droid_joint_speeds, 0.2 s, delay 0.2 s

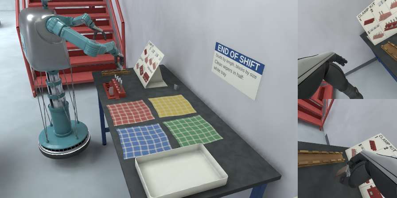R joints 55 58 -73 105 48 -46 32, 491 -253 113, 0 0 -100, 92 39 0, 20, tips 15 29 124, 21 62 125, 4 64 124. L joints 70 31 -69 117 38 -97 73, 474 98 249, 0 0 -100, -100 0 0, 96, tips 15 12 123, 21 -106 124, 4 -106 125. Torso joints 396. Base. Camera -324 -1927 834, 49 72 -49, 84 -55 2

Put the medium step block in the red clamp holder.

[0.12, 0.11, -0.11, 0.02, 0.69, 0.12, -0.96, 0.95, 0.000, 0.000, 0.000, 0.000, 0.000, 0.000, 0.000, 0.000, 0.000, 0.00, 0.00, 0.00, 0.00, 0.00, 0.00, 0.00, 0.00, 0.000, 0.000, 0.000, 0.000, 0.000, 0.000, 0.000, 0.000, 0.000, 0.000, 0.000, 0.000, 0.00]
